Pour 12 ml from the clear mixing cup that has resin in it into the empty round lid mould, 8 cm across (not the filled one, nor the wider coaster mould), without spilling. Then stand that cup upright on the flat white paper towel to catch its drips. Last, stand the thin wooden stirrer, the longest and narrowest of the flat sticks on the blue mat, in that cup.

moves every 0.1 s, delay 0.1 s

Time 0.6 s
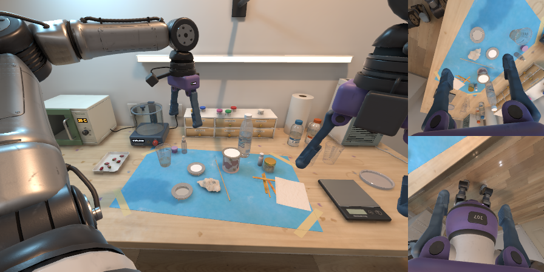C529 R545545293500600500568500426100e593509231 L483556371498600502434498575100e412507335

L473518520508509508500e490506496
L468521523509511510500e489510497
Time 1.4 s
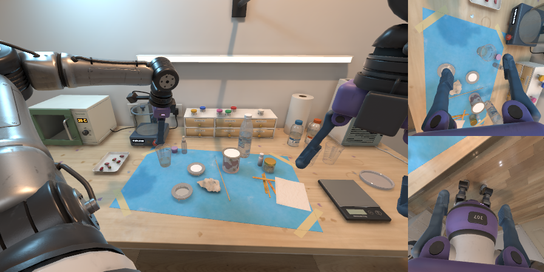C529 R545545293500600500568500426100e593509231 L455576391473591532478462590100e402516332

L475527516504527522500e490521499
L482526513503528523500e492520500
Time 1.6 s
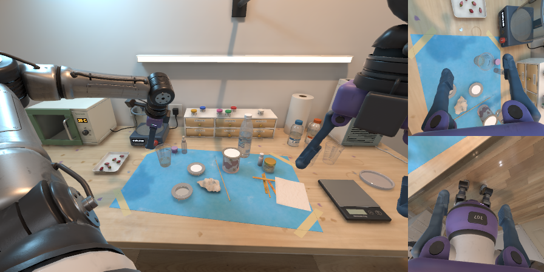C529 R546545293500600500568500426100e593509231 L448582395466584542502457590100e400520332

L490524511502529524500e493520501
L497522508502529523500e496520502
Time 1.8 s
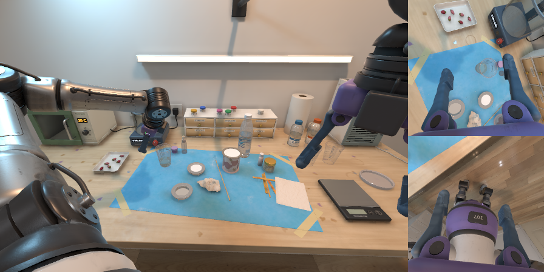C529 R545545293500600500568500426100e593509231 L444587398462577551529457586100e398524332

L503520506502529522500e496517501
L509518503501528521500e498517502
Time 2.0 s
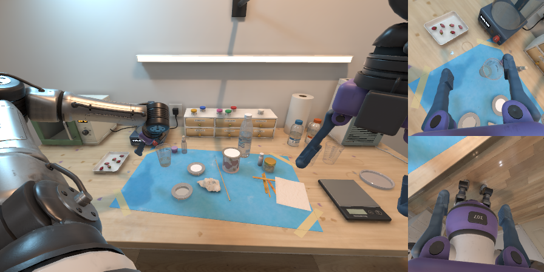C529 R545545293500600500568500426100e593509231 L443592400462569561554463575100e397529332

L513515501501525520500e499516503
L516513500502523518500e501515504
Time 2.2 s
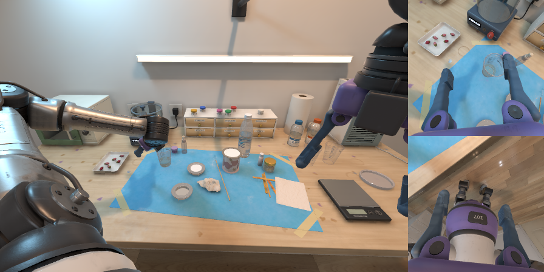C529 R545545293500600500568500426100e593509231 L445597401466563570575473561100e396532332

L517510498502521515500e500513502
L516508497502518513500e500508502
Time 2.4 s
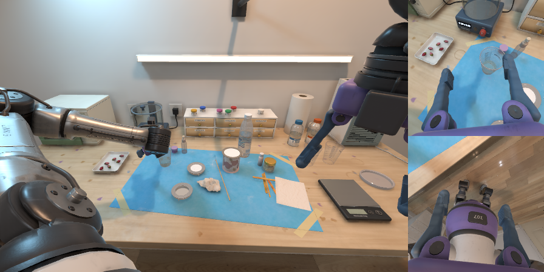C529 R545545293500600500568500426100e593508231 L449599401470557576587484546100e396536333

L514506497502514510500e501507502
L511505498502511507500e500505501
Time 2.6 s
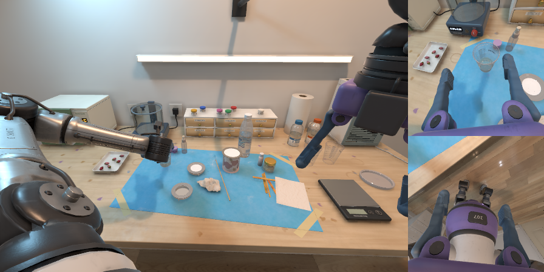C529 R545545293500600500568500426100e593508231 L452601400476553581594493532100e396538334

L507503498501507505500
hold
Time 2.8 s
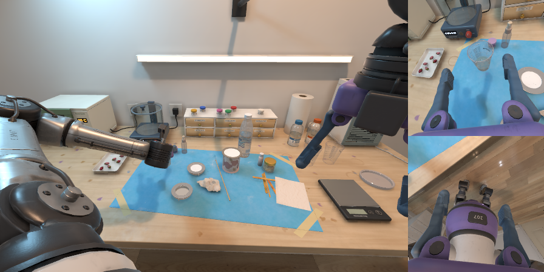C529 R546545293500600500568500426100e593508231 L455602400480551584597498524100e396539334

L501501499
L500500500500500500500
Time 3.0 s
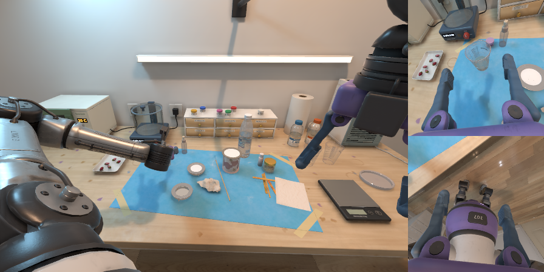C529 R545545293500600500568500426100e593509231 L456603399481550585598500522100e397540334

hold
L500500500
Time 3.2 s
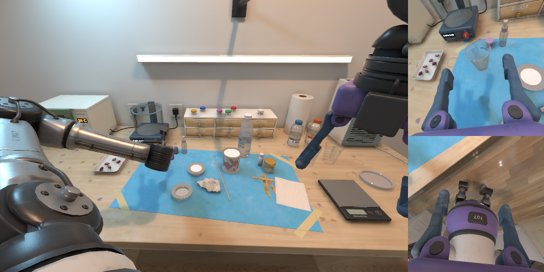C529 R545545293500600500568500426100e593509231 L456603399481550585598500522100e397540334

L500504504500500500492
L499509510
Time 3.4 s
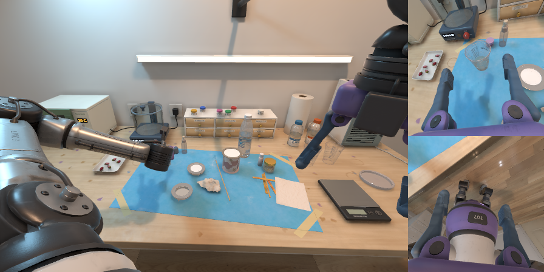C529 R546545293500600500568500426100e593509231 L456603400481550585598500521100e397540334

L498516517
L498523524
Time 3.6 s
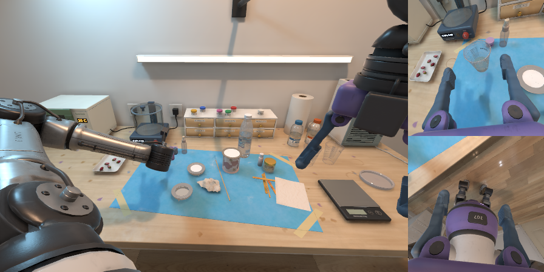C529 R545545293500600500568500426100e593509231 L456606403481550585598500522092e397541335

L497525528
L496523528
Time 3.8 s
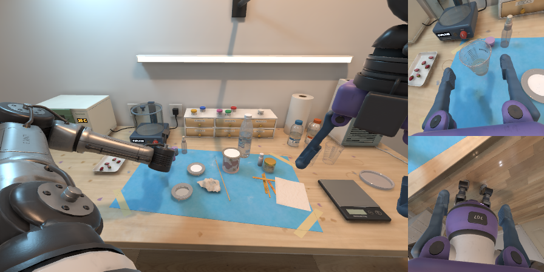C529 R545545293500600500568500426100e593509231 L455611408481550585598500522092e399544337

L496517524
L496511518
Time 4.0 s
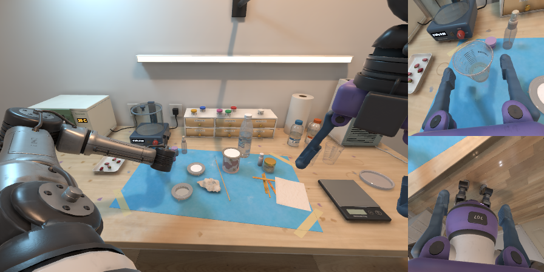C529 R545545293500600500568500426100e593509231 L454616414481550585598500522092e401548338

L497506511
hold
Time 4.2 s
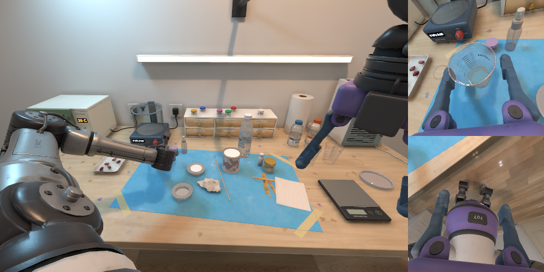C529 R546545293500600500568500426100e593509231 L454618418481550585598500522092e402550339

hold
L500500500
hold
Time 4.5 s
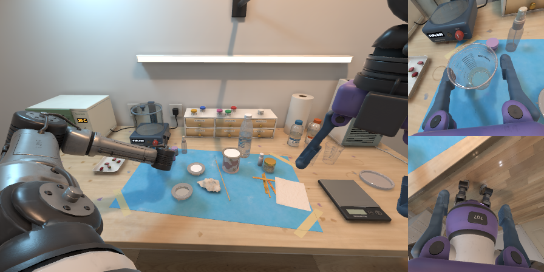C529 R546545293500600500568500426100e593509231 L453618418481550585598500522092e403550339

L500500500500500500467
hold
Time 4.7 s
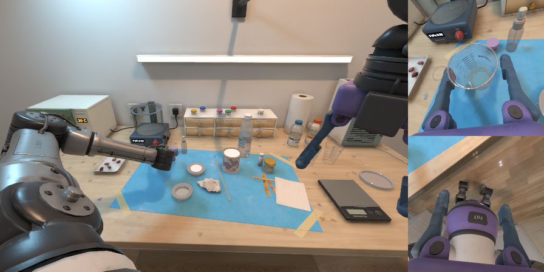C529 R545545293500600500568500426100e593509231 L453618419481550585598500522092e403550339

hold
hold
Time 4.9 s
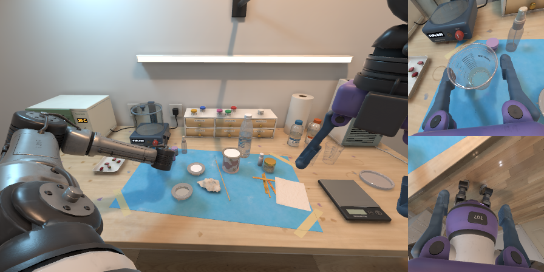C529 R546545293500600500568500426100e593509231 L453618418481550585598500522088e403550339

hold
hold
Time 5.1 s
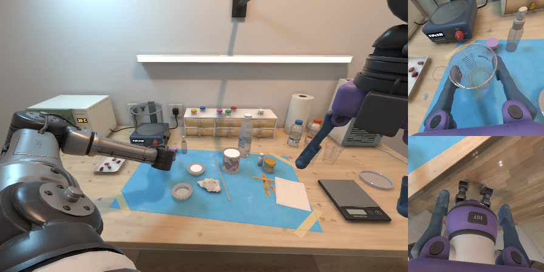C529 R545545293500600500568500426100e593509231 L453618418481550585598500522062e403550339

hold
hold
L500500500500500500497
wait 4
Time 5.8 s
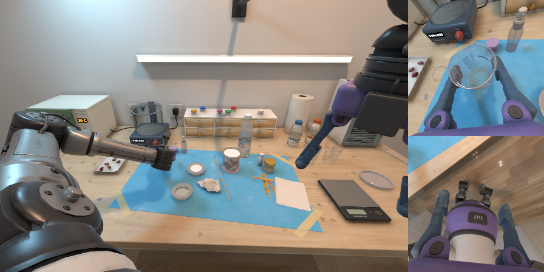C529 R545545293500600500568500426100e593509231 L453618418481550585598500522061e403550339

hold
L502493496
L505485492499500500500
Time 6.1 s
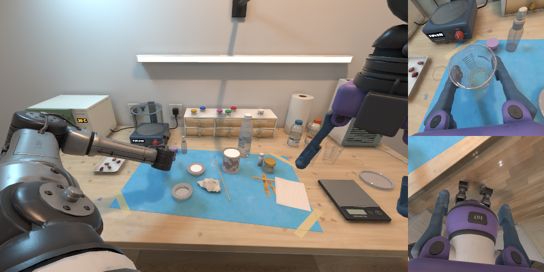C529 R545545293500600500568500426100e593509231 L453618418481550585598500522061e403550339

L509477486498500499500
L513475478496500497500
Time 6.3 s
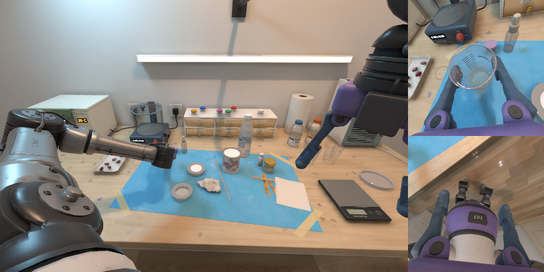C529 R546545293500600500568500426100e593509231 L455614416481551584598500521061e402549339

L517484470492499494500
L520495465489498492500
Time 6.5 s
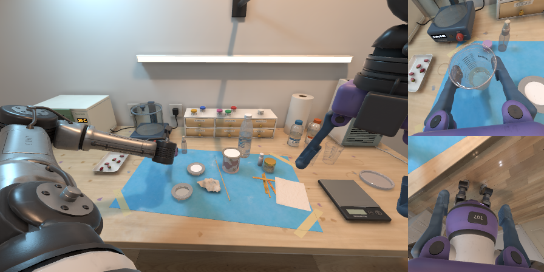C529 R545545293500600500568500426100e593509231 L458609410483554582598498522061e400546338

L522502463487498491500
L522505464486499490500
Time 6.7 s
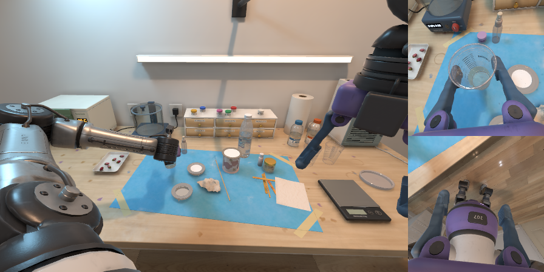C529 R546545293500600500568500426100e593509231 L463608402486563576597494523061e400544337

L522505464486499490500
L522505463486498490500
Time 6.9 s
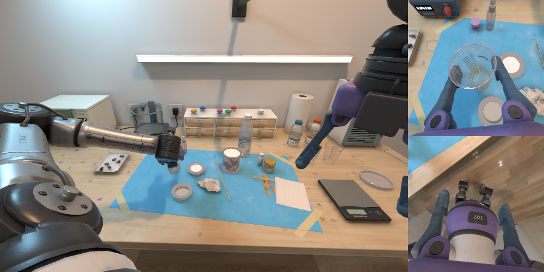C529 R545545293500600500568500426100e593509231 L467609394490572569596489525061e399544337

L522506463485498490500
L521506464485499490500
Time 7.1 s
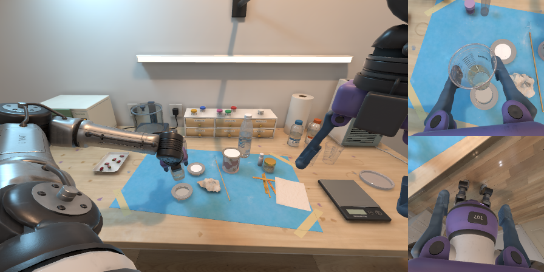C529 R545545293500600500568500426100e593509231 L472611385495579561595485528061e399544337

L522505463486499490500
L522504464486499490500
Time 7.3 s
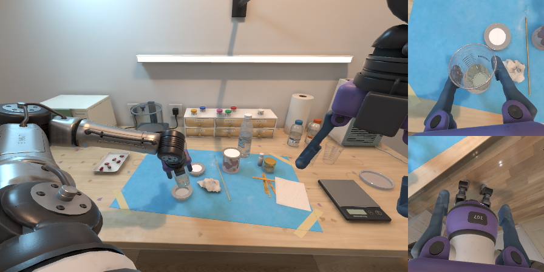C529 R545545293500600500568500426100e593509231 L477612377500586552593481530061e400544337

L520504467487499491500
L517504471489499492500
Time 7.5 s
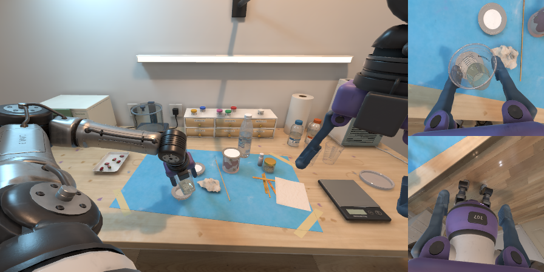C529 R545545293500600500568500426100e593509231 L481613369506590542592478533061e400545338

L513503479492499494500
L508501486494499496500
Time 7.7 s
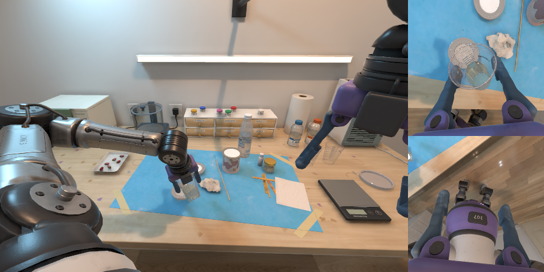C529 R545545293500600500568500426100e593509231 L485613363511593536590476536061e400545338

L504500493
hold
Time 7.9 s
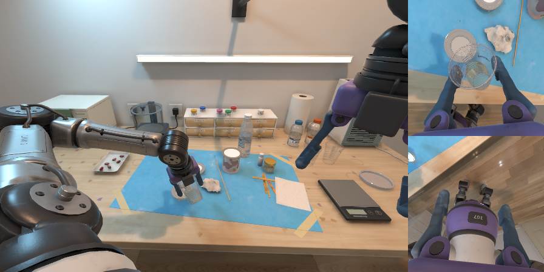C529 R545545293500600500568500426100e593509231 L486614361513594532589475538061e401545338

hold
hold
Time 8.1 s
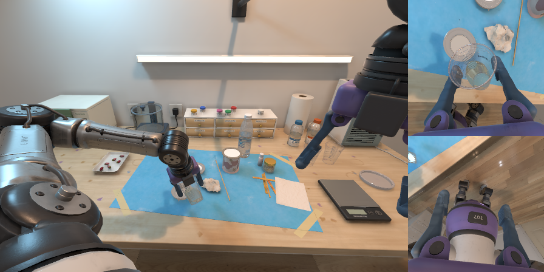C529 R545545293500600500568500426100e593509231 L486614361513594532589475538061e401545338

L499503501497501498500
L498505501494501495500
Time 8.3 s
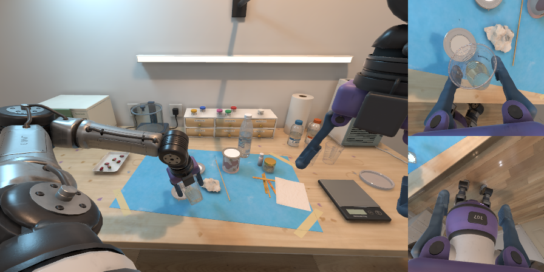C529 R545545293500600500568500426100e593509231 L486614361514594532589475537061e401545338

L498505500492500494500
L499504500490500493500
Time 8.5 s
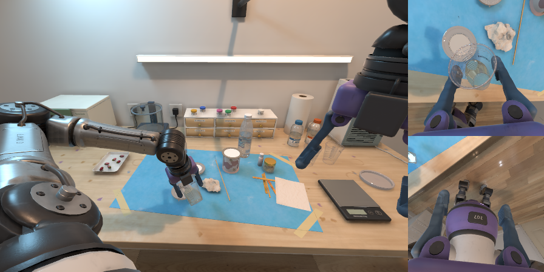C529 R545545293500600500568500426100e593509231 L486615361517595526588473538061e399544337

L500504500489500492500
L500504500490500492500
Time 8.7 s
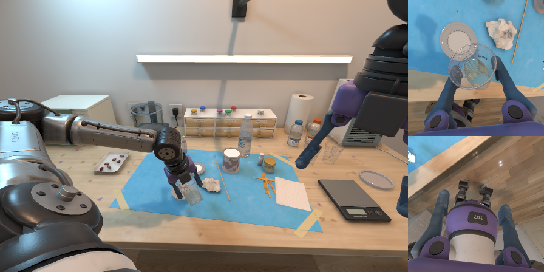C529 R546545293500600500568500426100e593509231 L486616361523596518587472541061e398542336

L500504500490500492500e495498495
L500503500489500492500
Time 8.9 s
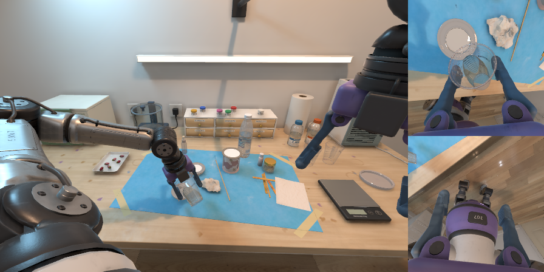C529 R545545293500600500568500426100e593509231 L486617361528595511585470543061e397540334

L500501501489500491500
L499501501490500492500
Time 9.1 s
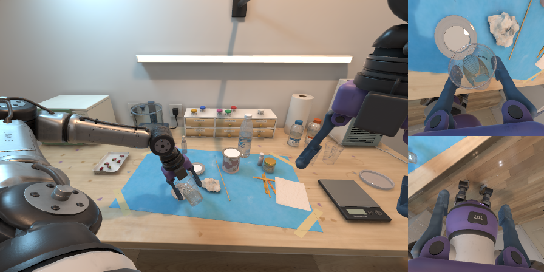C529 R545545293500600500568500426100e593509231 L486617361534594503583468546061e396540333

L499500500492500494500
L499499500494500496500
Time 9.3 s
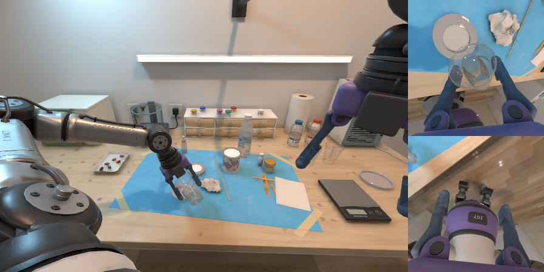C529 R545545293500600500568500426100e593509231 L486618361540592496581467548061e395539333

hold
hold
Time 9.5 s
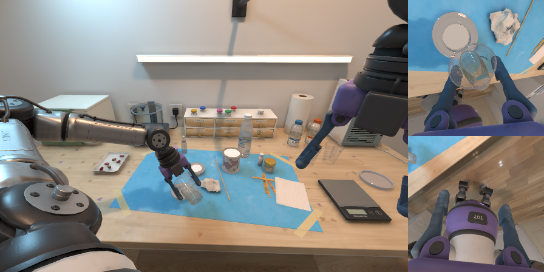C529 R545545293500600500568500426100e593509231 L485617361542591493580467550061e395539332

hold
hold
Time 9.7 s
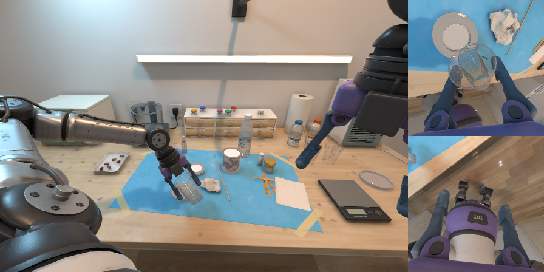C529 R545545293500600500568500426100e593509231 L485617361542591493580467550061e395539332

hold
hold
